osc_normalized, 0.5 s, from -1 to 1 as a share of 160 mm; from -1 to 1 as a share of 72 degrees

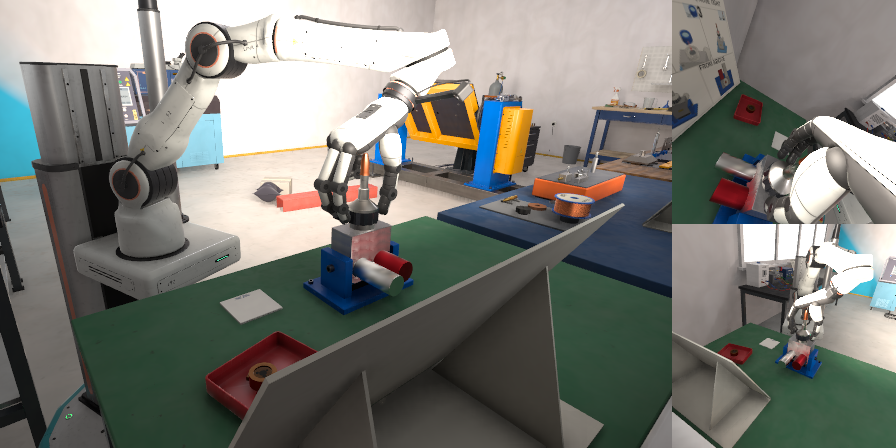R 622 42 161, 0 -1 -100, -50 -86 0, 66, tips 21 23 177, 34 110 178, 9 110 178, -14 57 89, -30 56 83. Camera 927 -580 381, -47 81 -34, 86 51 3

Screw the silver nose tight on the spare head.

[-0.001, -0.002, 0.005, 0.002, 0.002, 0.595, 0.03, 0.000, 0.000, 0.000, 0.000, 0.000, 0.000, 0.000, 0.000, 0.000, 0.001, 0.000, 0.029, 0.001, 0.000, 0.007]
